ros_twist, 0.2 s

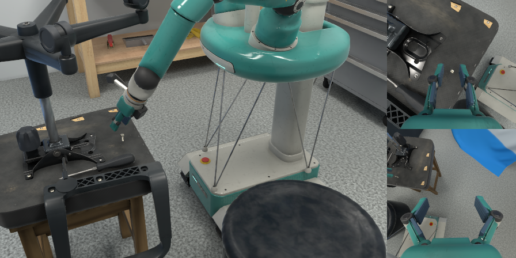R 458 -298 907, 65 12 -75, 19 -98 1, 96. L 602 155 650, 29 -49 -82, -86 -51 0, 34. Camera 794 1208 1284, -32 -78 -53, -92 39 -1

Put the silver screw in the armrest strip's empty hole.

right_twist: {linear: {x: 0.000, y: 0.000, z: 0.000}, angular: {x: 0.00, y: 0.00, z: 0.00}}
right_gripper: {position: 0.096}
left_twist: {linear: {x: -0.005, y: -0.005, z: -0.049}, angular: {x: 0.00, y: 0.00, z: 0.00}}
left_gripper: {position: 0.034}
